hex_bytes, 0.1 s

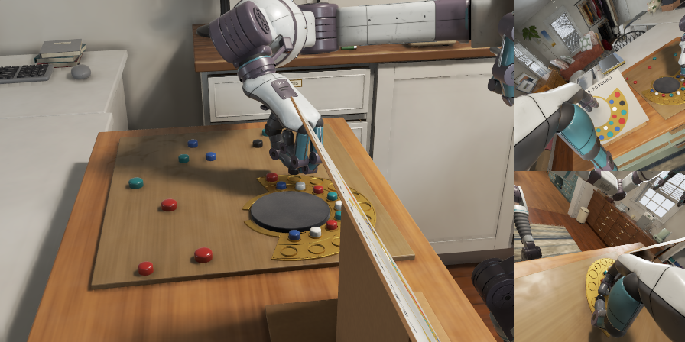R 55 449 953, 0 100 0, 61 0 -79, 5, tips 24 38 134, 27 72 136, 9 55 79. L 283 158 524, 0 100 0, 99 0 13, 119, tips 21 14 152, 30 -130 154, 6 -130 154. Base. Camera 479, -1 43 90, 100 2 0

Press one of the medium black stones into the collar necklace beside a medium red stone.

80280380D800800800FF4800800800800800800800800800800800800800800800000800800800800800800800800800800800800
